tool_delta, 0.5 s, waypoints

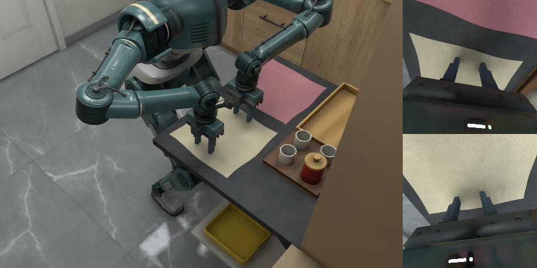R 11 980 845, -1 100 0, 73 0 -69, 46. L 138 978 977, 0 100 0, 73 0 -68, 46. Base. Camera 1001, 0 74 67, 100 0 0

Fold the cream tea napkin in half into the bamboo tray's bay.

R499500514500500500500 L500500514500500500500 B500500500
